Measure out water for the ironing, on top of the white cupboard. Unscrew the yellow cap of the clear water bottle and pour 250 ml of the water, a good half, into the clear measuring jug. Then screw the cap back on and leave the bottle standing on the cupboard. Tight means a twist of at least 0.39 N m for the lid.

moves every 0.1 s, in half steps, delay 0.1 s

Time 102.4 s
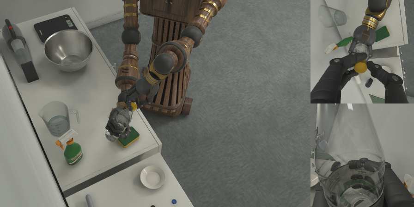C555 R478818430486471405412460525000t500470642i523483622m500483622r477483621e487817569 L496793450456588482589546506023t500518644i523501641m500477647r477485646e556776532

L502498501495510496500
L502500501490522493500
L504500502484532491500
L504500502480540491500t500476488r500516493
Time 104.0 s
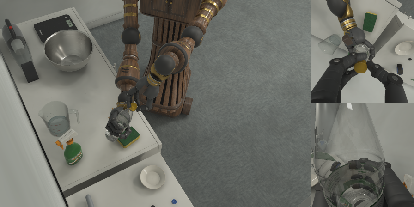C555 R478818430486471405412460525000t500470642i523483622m500483622r477483621e487817569 L497794449456588482572523434023t500518644i523501641m500477647r477486646e557775531

L503498499478540490500t500474488i500501500m500525491r500517493
L502498496474550489500t500471485i500503499m500527490r500519492
L502498496474550489500i500502500
L501498498484530493500i500501499m500527489
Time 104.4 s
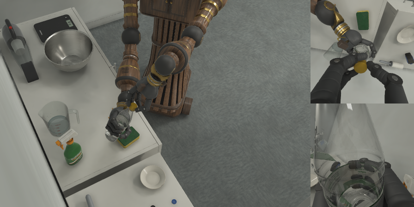C555 R478817430486471405412460525000t500470642i523483622m500483622r477483621e487817569 L498794448456588482550507413023t500517644i523502640m500477647r477486646e557775531

Lt500468482i500502499m500529488r500521491
Lt500467480i500503498m500530487r500522490
Lt500467481
L502500501499504497500m500531487
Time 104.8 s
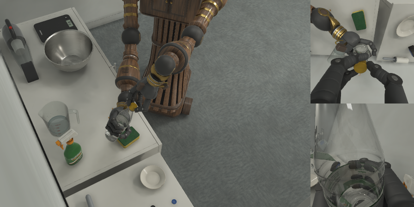C555 R478817430486471405412460525000t500470642i523483622m500483622r477483621e487817569 L498794448456588482542502409022t500517644i523504639m500477647r477486646e557774531

L502500501489522495500
L501498498478542490500
L502498496473552488500
L499496497474550489500
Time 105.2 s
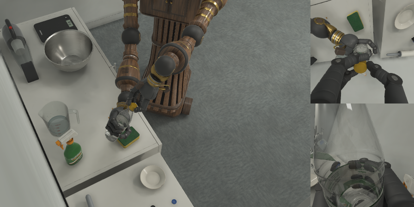C555 R478818430486471405412459525000t500470642i523483622m500483622r477483621e487817569 L498794448456588482521491403022t500517644i523505638m500477647r477486646e557773531

L501498498484530493500
hold
hold
L502498501498502499500
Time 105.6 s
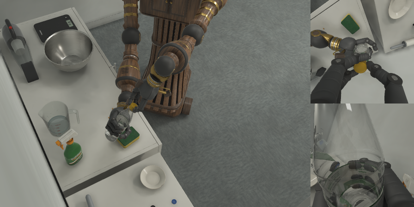C555 R478818430485471406412460526000t500470642i523483622m500483622r477483622e488817569 L498794447456588482503482402023t500517644i523505638m500477647r477486646e557772531

hold
hold
L500498500495508498500
L500498500491516496500
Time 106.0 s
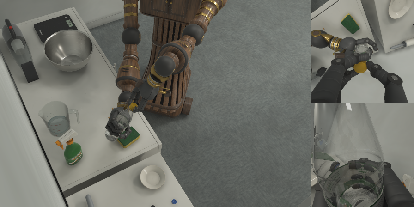C555 R478817430485471406412460526000t500470642i523483622m500483622r477483622e488817569 L498794447456588482503482402023t500517644i523505638m500477647r477486646e557772530

L500498500489520495500
L500498500489520495500
hold
L500498500494506499500
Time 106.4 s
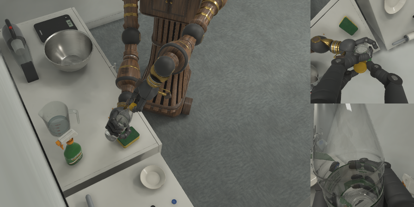C555 R477818430485470406413460527000t500470642i523483622m500483622r477483621e488817569 L497794447456588483490476403023t500517644i523505638m500476648r477487646e557771530

hold
Lt500468482m500533486
Lt500475487m500525490r500516493
L502498501t500491497m500509498r500505498
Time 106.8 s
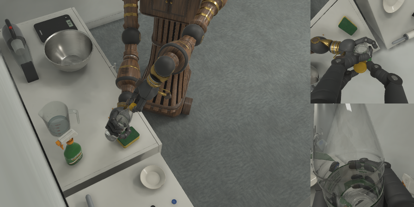C555 R477817430485470406413460527000t500470642i523483622m500483622r477483621e488817569 L497794447456588482490475404023t500517644i523505638m500476648r477487646e557772531

Lt500501500i500499500m500499500r500499500
Lt500502500i500498500m500498500r500499500
Lt500503500i500496501m500497500r500498500
Lt500503500i500495501m500497500r500497500
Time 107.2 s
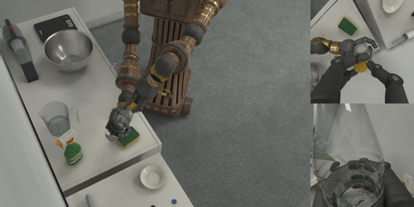C555 R478818430486471405412459526000t500470642i523483622m500483622r477483621e488817569 L498793447456588482489474404029t500520645i523504638m500473648r477484646e557772531

Lt500513500i500477506m500490499r500485500
Lt500520500i500471507m500484499r500475500
Lt500523500i500466506m500481499r500468498
Li500471503m500489499r500482499
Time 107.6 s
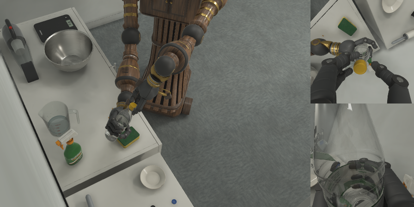C555 R478817430486471405412460525000t500470642i523483622m500483621r477483621e487817569 L498794447456588482488474404054t500533645i523481645m500461647r477466647e557772531

Li500480501m500497499r500494500
hold
hold
hold
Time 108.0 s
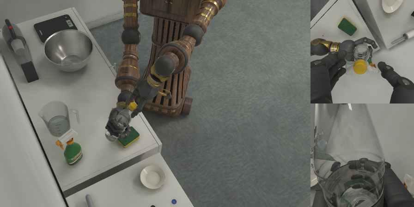C555 R478817430487471405412460525000t500470642i523483622m500483621r477483621e487817569 L498794447456588481488474404073t500545645i523457647m500455646r477455646e557772531

Li500499500
hold
L501494503
L507486505
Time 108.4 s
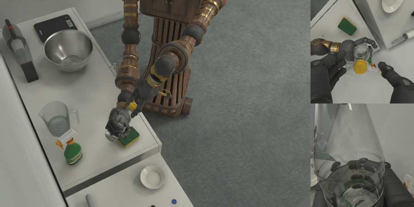C555 R478817430487471405412460525000t500470642i523483622m500483621r477483621e487817569 L498794447456588482488474404073t500546645i523456647m500455646r477455646e557772531

R499496502 L511476505
R494494504498504499500 L516470507
R485490509495508498500 L518464508
R472484514493512497500 L516466509
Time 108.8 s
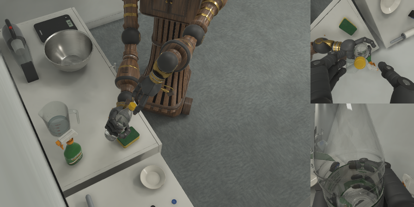C555 R477817430485470406412461527000t500470642i523483622m500483621r477483621e487817569 L500788448456588481489474404073t500546645i523456647m500455646r477455646e558772530

R461484520491514496500 L514468508
R446478529487516494500 L511476505
R434474536484520493500 L507486503
R426470544481524489500 L504494502
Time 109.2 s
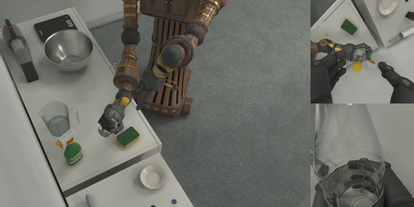C555 R466813435473463411414466539000t500470642i523483622m500483621r477483621e487820571 L503783449456588481488474404073t500546645i523456647m500455646r477455646e559771530

R424468550481526489500
R425470557481528489500
R429468563481530489500 L501498503
R434470567483532488500
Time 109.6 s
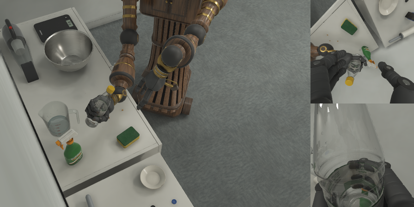C555 R449807447454454424422480559000t500470642i523483622m500483621r477483621e485825576 L503782449456588482488474404073t500546645i523456647m500455646r477455646e559771530

R435472570485532489500
R437476573487532490500
R438480576489534491500
R439486578489534491500
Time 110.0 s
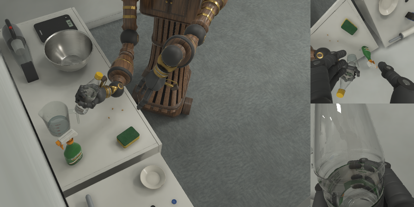C555 R435801462435452442437493577000t500470642i523483622m500483621r477483621e485830581 L503782449456588482488474404073t500546645i523456647m500455646r477455646e559771530

R441494581491532490500
R439502578493532490500
R438510576496532489500
R436520572497530488500
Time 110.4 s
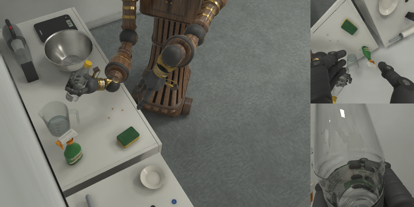C555 R421801480420454462457501590000t500470642i523483622m500483621r477483621e483834586 L503782449456588482488474404073t500546645i523456647m500455646r477455646e559771530

R434528567497528488500
R432538560497528486500
R431548553500526485500
R431556542501522483500
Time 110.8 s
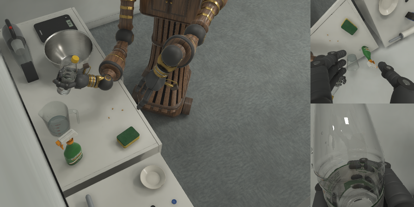C555 R406809494410462480476505597000t500470642i523483622m500483621r477483621e478837589 L503782449456588481488474404073t500546645i523456647m500455646r477455646e559771530

R431562533500522480500
R432566525503520479500
R433568519503516477500
R437572514503514477500
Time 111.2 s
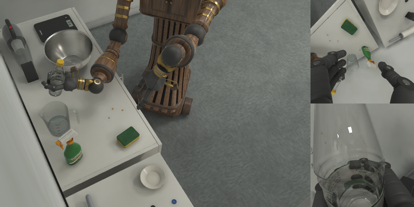C555 R391824501403475494492506600000t500470642i523483622m500483621r477483621e470835588 L503782449456588481488474404073t500546645i523456647m500455646r477455646e559771530

R439576510506514476500
R442580512508512473500
R449576512508512473500
R465560511504508480500
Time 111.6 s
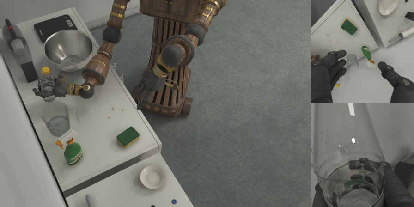C555 R377841504400492503503501600000t500470642i523483622m500483621r477483621e462829583 L503782449456588481488474404073t500546645i523456647m500455646r477455646e559771530

R484540506502504490500
R497524503
R500510500
R500502500499500497500
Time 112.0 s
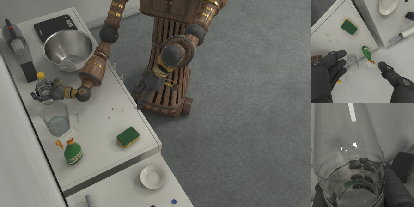C555 R374850505400498506506499600000t500470642i523483622m500483621r477483621e458824579 L503782449456588481488474404073t500546645i523456647m500455646r477455646e559771530

hold
hold
hold
Rt500502500i500497497m500497497r500497497
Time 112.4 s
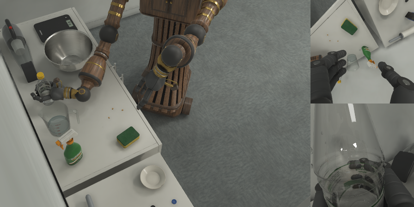C555 R374850505400499506506500600000t500471642i523483622m500483621r477483621e458823579 L503782449456588481488474404073t500546645i523456647m500455646r477455646e559771530

Rt500499500i500499500m500499500r500499500
Rt500499501i500501500m500501500r500501500
Rt500498502i500502500m500502500r500502500
Rt500497503i500503500m500503500r500503500
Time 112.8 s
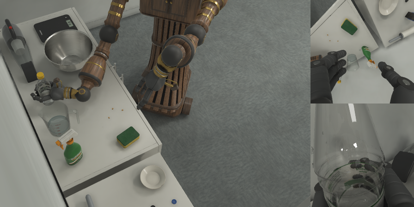C555 R374850505400499506506500600000t500469642i523485623m500485623r477485623e458823579 L503782449456588481488474404073t500546645i523456647m500455646r477455646e559771530

Rt500485506i500515509m500515509r500515509
Rt500467505i500547520m500547520r500546520
Rt500462500i500568519m500567519r500567519
R500500500t500467494i500567509m500564510r500559512
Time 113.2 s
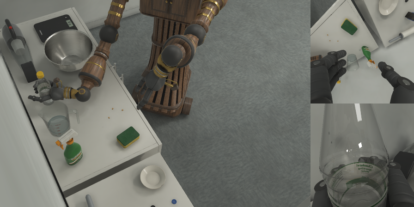C555 R374850505400499506506500600050t500446650i523513640m500513640r477513639e458823579 L503782449456588481488474404073t500546645i523456647m500455646r477455646e559771530

Rt500476491i500535502m500536502
Rt500487494i500511500m500512500r500514500
Rt500499499
Rt500504502i500499501
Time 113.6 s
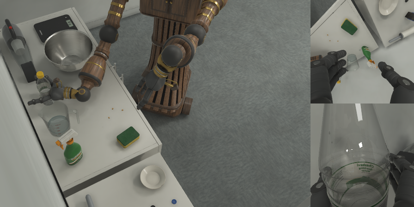C555 R374850505400499506506500600124t500419642i523561646m500561646r477560646e458823578 L503782449456588481488474404073t500546645i523456647m500455646r477455646e559771530

Rt500505502
hold
Rm500501500
hold
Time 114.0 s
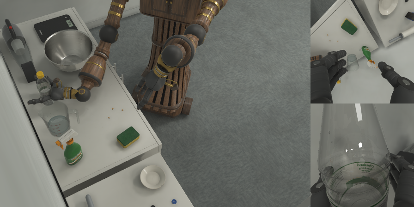C555 R374850505400499506506500600118t500424645i523560647m500560646r477560646e458823578 L503782449456588481488474404073t500546645i523456647m500455646r477455646e559771530

hold
hold
hold
R504498502
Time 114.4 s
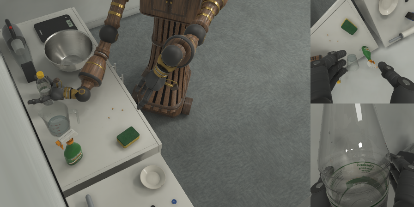C555 R374850505400499506506500600118t500425645i523560647m500561646r477560646e458823578 L503782449456588481488474404073t500546645i523456647m500455646r477455646e559771530

R511498500
R525498498
R539496495
R557494494
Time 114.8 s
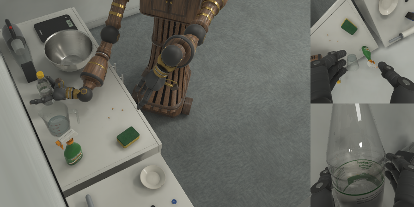C555 R377850504400499506506500600118t500425645i523560647m500561646r477560646e460825579 L503782449456588481488474404073t500546645i523456647m500455646r477455646e559771530

R575490494t500502500
R586478494t500504500
R587462496498500499500t500506500
R583444499t500506500
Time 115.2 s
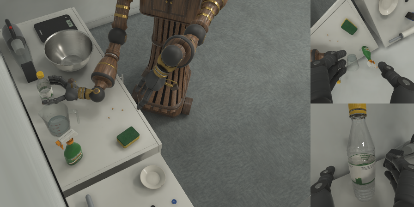C555 R394846503400500506506500600115t500427645i523560647m500561646r477560646e469829581 L503782449456588482488474404073t500546645i523456647m500455646r477455646e559771530

R575430502t500506500
R566422503t500507500
R560422502
R549434504
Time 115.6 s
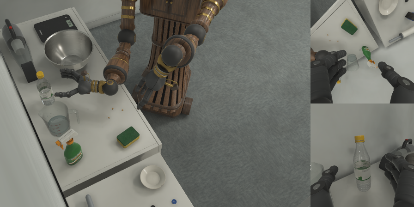C555 R410831503400500505505500600108t500435645i523560647m500561646r477560646e481833585 L503782449456588481488474404073t500546645i523456647m500455646r477455646e559771530

R533454504
R519474502t500501500
R506490501
hold
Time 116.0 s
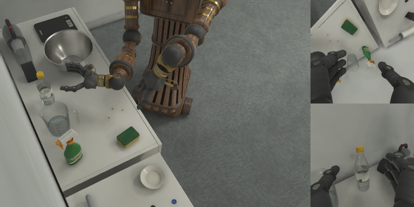C555 R416823504400500505505500600105t500438645i523560647m500561646r477560646e488833585 L503782449456588481488474404073t500546645i523456647m500455646r477455646e559771530

hold
hold
hold
hold
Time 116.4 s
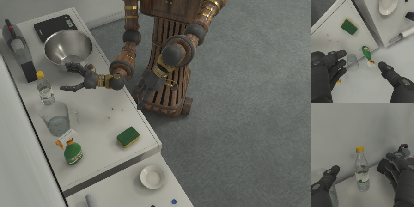C555 R416823504400500506506500600105t500438645i523560647m500561646r477560646e488833585 L503782449456588481488474404073t500546645i523456647m500455646r477455646e559771530

hold
hold
hold
hold
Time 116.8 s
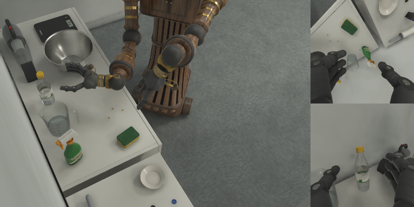C555 R416823504400500506506500600105t500438645i523560647m500561646r477560646e488833585 L503782449456588481488474404073t500546645i523456647m500455646r477455646e559771530

hold
hold
hold
hold
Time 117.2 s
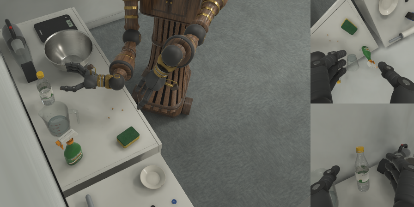C555 R416823504400500506506500600105t500438645i523560647m500561646r477560646e488833585 L503782449456588481488474404073t500546645i523456647m500455646r477455646e559771530

hold
hold
hold
hold
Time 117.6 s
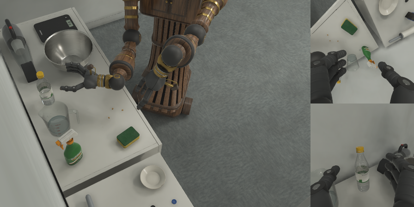C555 R416823504400500506506500600105t500438645i523560647m500561646r477560646e488833585 L503782449456588481488474404073t500546645i523456647m500455646r477455646e559771530

done
